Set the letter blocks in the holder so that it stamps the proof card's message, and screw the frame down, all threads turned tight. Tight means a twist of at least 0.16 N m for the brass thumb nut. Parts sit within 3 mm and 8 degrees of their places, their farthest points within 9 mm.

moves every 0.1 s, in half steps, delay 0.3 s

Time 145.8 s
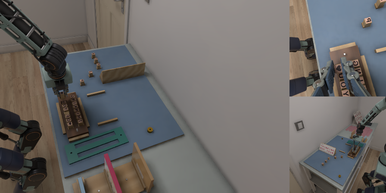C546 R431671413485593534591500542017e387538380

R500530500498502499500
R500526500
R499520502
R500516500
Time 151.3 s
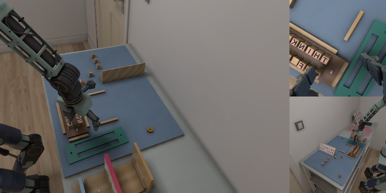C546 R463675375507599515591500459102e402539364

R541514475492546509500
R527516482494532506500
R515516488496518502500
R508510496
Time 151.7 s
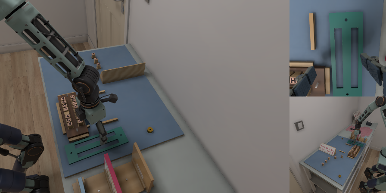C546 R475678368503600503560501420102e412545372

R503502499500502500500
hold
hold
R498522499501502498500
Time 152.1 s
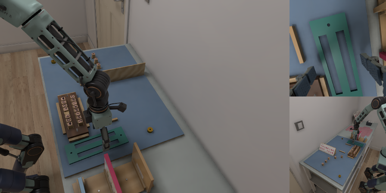C546 R480681365500600500546500411102e418550374

R499540497
R499538497
R500524500498500499471
hold
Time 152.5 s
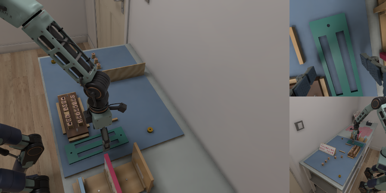C546 R480682365500600500545500411102e418550374

R500502500
hold
hold
hold
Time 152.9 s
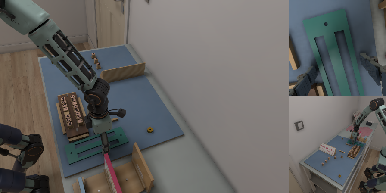C546 R480688364500600500544500410095e421553374

R500500500
R500490500
R500478500500502500500
R495460504500504500500
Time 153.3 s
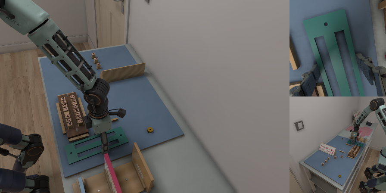C546 R479688364501600500544500410083e421553374

R490446508500510500500
R475444522500532500500
R459450535500552500500
R451466544499564502500
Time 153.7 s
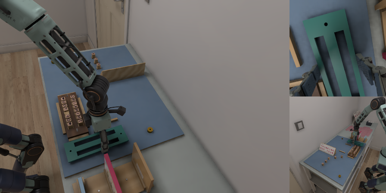C546 R479684365501600500543500410083e418550374

R447480546499570502500
R447490546500572500500
R447494546502572501500
R447500546502572501500
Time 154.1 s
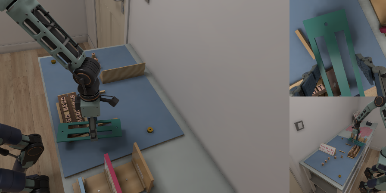C546 R471673372501600500509500400083e407543380

R447502546499572502500
R450502546500572500500
R448506545502570501500
R454508539502560501500
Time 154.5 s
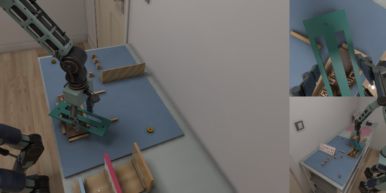C546 R459672382501600500455500411083e398539386

R464508531501546503500
R477508520499530502500
R487510513500518500500
R491508506
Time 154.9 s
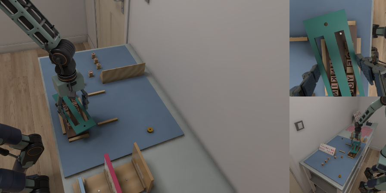C546 R448673391501600500417500444083e391537391

R496504502
R500502500500500500500
hold
hold
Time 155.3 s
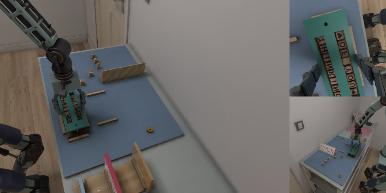C546 R445675395500600500409500458083e390537394

hold
R503502499500502500500
R503504499
R503506499
R501508498
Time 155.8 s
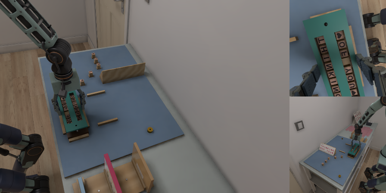C546 R445676395500600500409500458083e390537394

R500510500
R500512500
R500514500
R500516500
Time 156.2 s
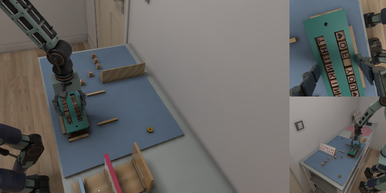C546 R445677394500600500409500459083e391538394

R500516500
R500516500
R500514500
R500510500
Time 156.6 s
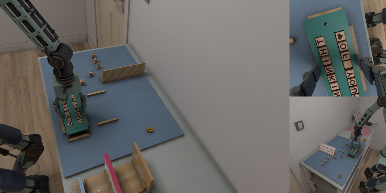C546 R445680394500600499409500459083e394539396

R500504500
R500502500
hold
hold
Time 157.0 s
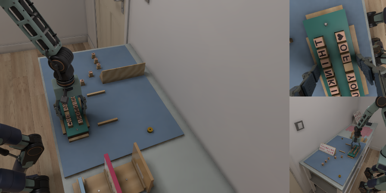C546 R445683395500600500409500459083e396540396

R500502500498502499513
hold
hold
hold
R500494500
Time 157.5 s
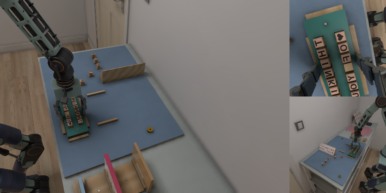C546 R445683395500600500409500459086e396540396

R500482500
R500464500
R500448500
R490446518502492501460
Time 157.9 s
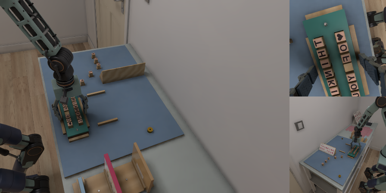C546 R445683395500600500409500460096e396540396

R475460551501478503460
R462476581499466502460
R454492597498458499460
R450500599500456500460
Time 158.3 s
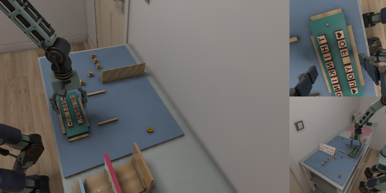C546 R444673396500600501410501457096e388536393

R452504600502454501472e480504530
R453506601502454501500
R451508602500454500500
R452508600500454500500
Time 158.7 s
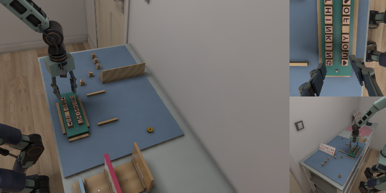C546 R435670416500600500426500433050e380534395

R452508600502454501500
R452508600502452501500
R453510599502454501500
R451510602502454501500
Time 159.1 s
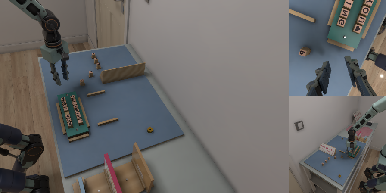C546 R424672438500600499454499411036e377536403

R451510602502454501500
R453510599502454501500
R454512597502456501500
R459512590502460501500
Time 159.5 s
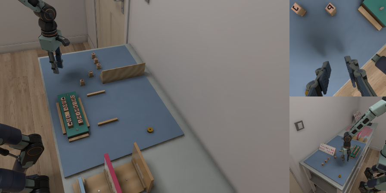C546 R413674461500600499489499401036e375541413

R464512575503468499500
R474512553503478499500
R484512535502486501500
R492510519502492501500
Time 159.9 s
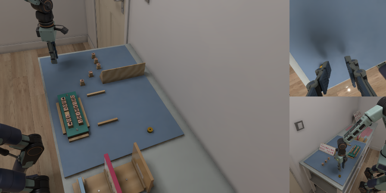C546 R402676482500600499522499402036e374548423

hold
hold
hold
hold
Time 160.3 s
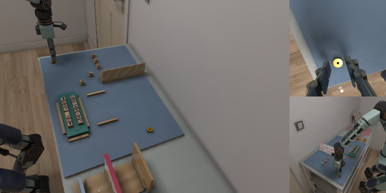C546 R398679490500600499534500406036e374552428

R500520500500504500500
R500538500500506500500
R500538500
R502524501500502500479
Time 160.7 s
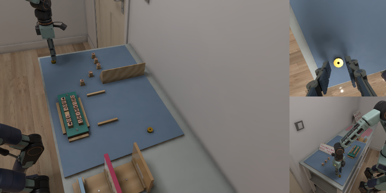C546 R398679490500600500534500406036e374551428

R501510498
hold
R500500500
hold
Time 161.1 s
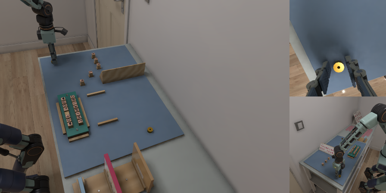C546 R398686490500600500531500405036e375555432

hold
R500498500
R500488500
R501476496500496500500
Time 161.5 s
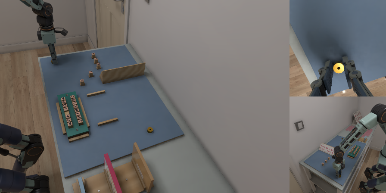C546 R398686490500600500531500405023e375555432

R509466480500482500500
R518462462500468500500
R527468441500450500500
R535476427499434502500
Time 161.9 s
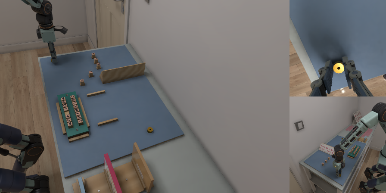C546 R399683489500600500534500406023e375554430

R539484420499426502500
R540488419499420502500
R540490416497418501500
R539492418498420499500
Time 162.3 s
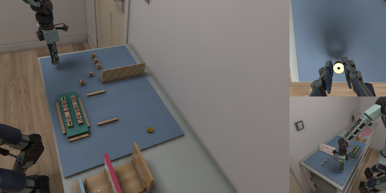C546 R405676476500600501569501428023e379546419

R539494418500418500500
R538494419499420502500
R539494418499418502500
R539496418499418502500
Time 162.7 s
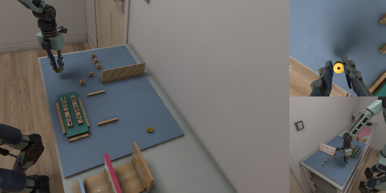C546 R414674458500600501598500481023e386540406

R539498418500420500500
R538500422498424499500
R533500430498434499500
R526502443500446500500
